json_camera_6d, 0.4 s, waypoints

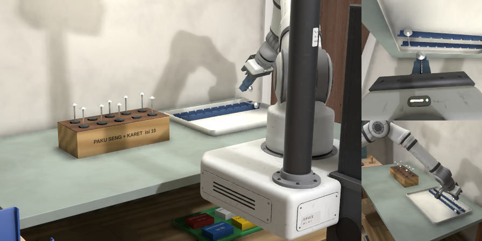R 216 -114 2049, -44 64 63, -70 20 -69, 2. Base. Camera 506, 0 -97 -26
{"arm": {"position": [0.216, -0.114, 2.049], "rotation": [0.565, 0.742, -0.360, -0.700, 0.199, -0.686], "gripper": 0.002}, "base": [0.000, 0.000, 0.000]}

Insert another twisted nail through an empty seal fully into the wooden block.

{"arm": {"position": [0.210, -0.179, 2.019], "rotation": [0.802, 0.544, -0.246, -0.431, 0.243, -0.869], "gripper": 0.000}, "base": [0.000, 0.000, 0.000]}
